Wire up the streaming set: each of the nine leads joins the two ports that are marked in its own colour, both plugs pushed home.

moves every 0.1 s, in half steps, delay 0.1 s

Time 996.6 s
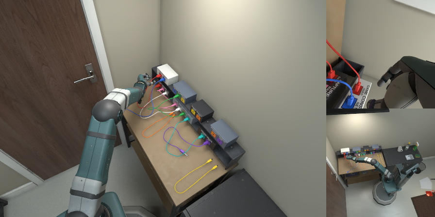C549 R482684469564554555442488580020t515522624i515571625m506543574e455615344

R466438428464524565500
R474454432469534568500
R482466436473542568500
R487476440475548566500
R491484442476552561500
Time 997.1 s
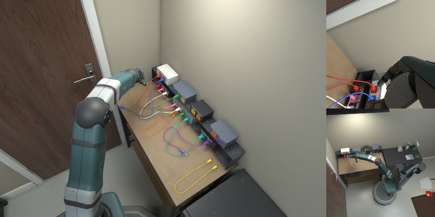C549 R475676452534592521478486596020t515522624i515571625m506543574e453602331

R495490444476554558500
R496494445475558554500
R498500444476562551500
R501506444475564546500
R503510445474564542500
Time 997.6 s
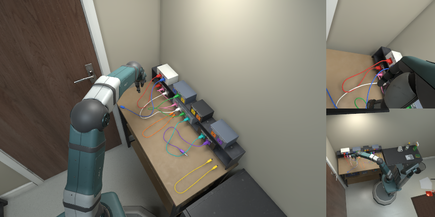C549 R473675435488599494534510593020t515522624i515571625m506543574e454599327

R503512445475566539500
R505516444474570535500
R508518444474570532500
R508524444473572528500
R508526444471572524500
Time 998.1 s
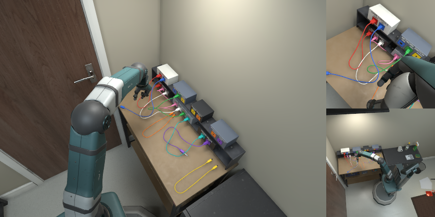C549 R472680420452587492574546549020t515522624i515571625m506543574e456597324

R508528444470572520500
R509530446469574516500
R509532446470574513500
R511534444469574508500
R509536446468574504500
